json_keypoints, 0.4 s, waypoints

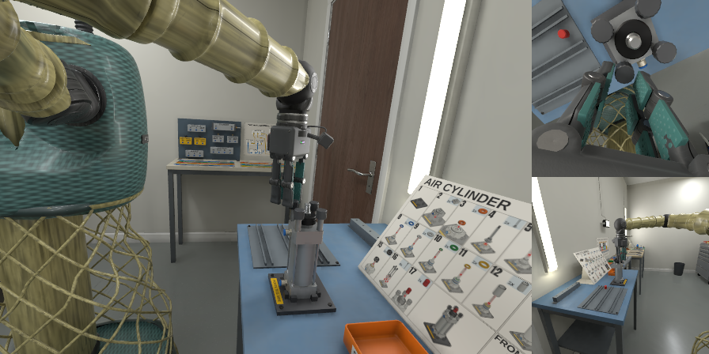R 600 -368 222, 0 0 -100, -70 -71 0, 26. Base. Camera 471 -862 376, 16 96 -22, 99 -15 6
{"arm": {"points": [600.0, -368.0, 341.5, 616.5, -352.1, 221.5, 584.3, -384.4, 221.5]}, "base": [0.0, 0.0, 0.000]}

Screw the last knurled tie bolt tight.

{"arm": {"points": [596.0, -380.8, 341.6, 595.4, -358.3, 221.6, 596.0, -404.0, 221.7]}}
